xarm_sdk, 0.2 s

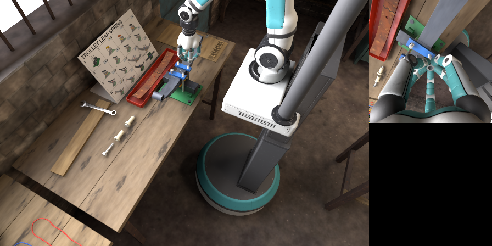R 424 -26 1068, 0 -1 -100, -94 33 0, 13, tips 0 -14 145, 13 -5 145, 8 12 145, -9 12 145, -14 -5 145. Base. Camera 34 795 1923, 24 -47 -85, -89 -45 0
arm.set_servo_cartesian([424.2, -26.3, 1067.5, 180.0, -0.5, -109.2])
arm.set_gripper_position(71)
arm.move_thumb(0.0, -14.4, 145.4)
arm.move_index(13.1, -4.6, 145.2)
arm.move_middle(8.2, 11.5, 145.2)
arm.move_ring(-9.0, 12.1, 145.3)
arm.move_little(-14.5, -4.7, 145.3)
base.move(0.0, 0.0, 0.0)

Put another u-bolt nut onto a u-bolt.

arm.set_servo_cartesian([423.8, -20.4, 1047.7, 179.9, -0.1, -108.4])
arm.set_gripper_position(0)
arm.move_thumb(0.0, -5.6, 140.6)
arm.move_index(1.2, -1.5, 138.2)
arm.move_middle(1.4, 1.5, 138.3)
arm.move_ring(-3.8, 0.9, 138.9)
arm.move_little(-1.4, 0.1, 137.3)
base.move(0.1, -0.1, 0.0)
